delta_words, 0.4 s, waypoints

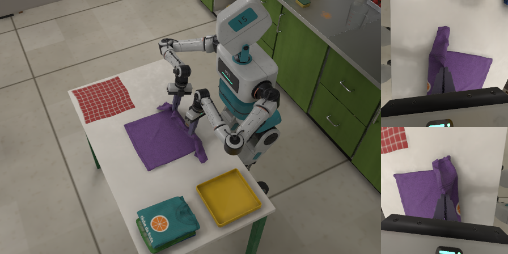R -98 1658 1514, -21 97 -11, 95 23 23, 3. L -6 1660 1341, -21 97 -11, -66 -23 -72, 3. Base. Camera 2557, 0 77 64, 100 1 0

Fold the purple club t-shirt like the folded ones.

R right 1 up 1 away 1 tipaway 0 close 3 L right 1 up 1 away 1 tipaway 0 close 3 B425500499
